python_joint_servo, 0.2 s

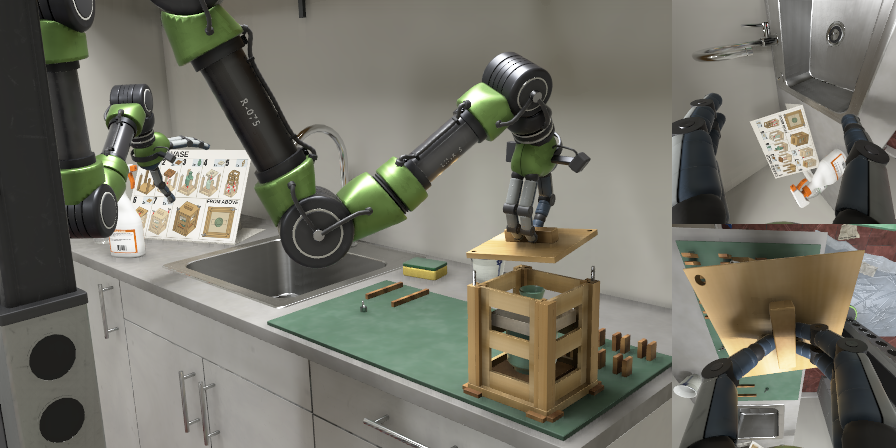R joints 34 17 111 26 -96 151, 511 -450 271, -3 5 -100, -99 -11 2, 16, tips 0 -16 144, 12 17 146, -12 17 146. L joints 42 -3 130 0 -107 -42, 461 479 292, 82 16 -54, -57 18 -80, 126, tips 0 75 145, 12 -74 147, -12 -74 147. Torso joints 835. Base. Camera -443 -1083 559, 64 73 -23, 74 -67 -5
right.servo_j([0.594, 0.293, 1.931, 0.451, -1.682, 2.633])
right.gripper.move(0.016)
right.move_thumb(0.000, -0.016, 0.144)
right.move_index(0.012, 0.017, 0.146)
right.move_middle(-0.012, 0.017, 0.146)
left.servo_j([0.730, -0.044, 2.274, -0.001, -1.862, -0.733])
left.gripper.move(0.126)
left.move_thumb(0.000, 0.075, 0.145)
left.move_index(0.012, -0.074, 0.147)
left.move_middle(-0.012, -0.074, 0.147)
torso.move(0.835)
base.move(0.000, 0.000, 0.000)

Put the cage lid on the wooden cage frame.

right.servo_j([0.627, 0.301, 1.856, 0.455, -1.659, 2.709])
right.gripper.move(0.001)
right.move_thumb(0.000, 0.008, 0.133)
right.move_index(0.012, -0.006, 0.136)
right.move_middle(-0.012, -0.006, 0.136)
left.servo_j([0.731, -0.044, 2.274, -0.001, -1.862, -0.733])
